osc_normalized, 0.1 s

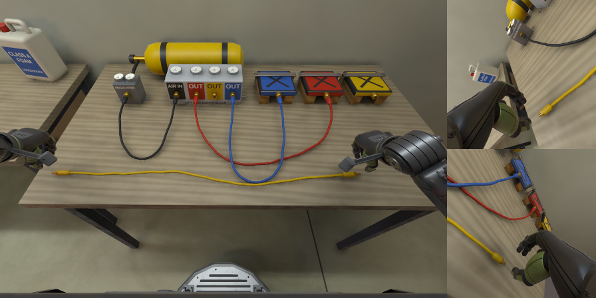R 417 -401 932, 1 -39 -92, 100 3 0, 33, tips 15 23 125, 24 70 126, 6 71 126, -10 40 66, -21 39 60. L 427 519 931, 0 38 -93, -100 0 0, 32, tips 15 -23 124, 24 -70 125, 6 -71 126, -10 -40 66, -21 -39 59. Base. Head 0 53. Camera 96 0 1417, 60 0 -80, 0 -100 0

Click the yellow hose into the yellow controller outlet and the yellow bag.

[0.003, 0.009, -0.090, 0.105, 0.009, 0.008, 0.32, 0.000, 0.000, 0.000, 0.000, 0.000, 0.000, 0.000, 0.000, 0.000, 0.000, 0.000, 0.000, 0.000, 0.000, 0.000, -0.005, -0.010, -0.092, -0.115, 0.002, -0.004, 0.32, 0.000, 0.000, 0.000, 0.000, 0.000, 0.000, 0.000, 0.000, 0.000, 0.000, 0.000, 0.000, 0.000, 0.000, 0.000, 0.000, 0.000, 0.000, 0.000, 0.000]
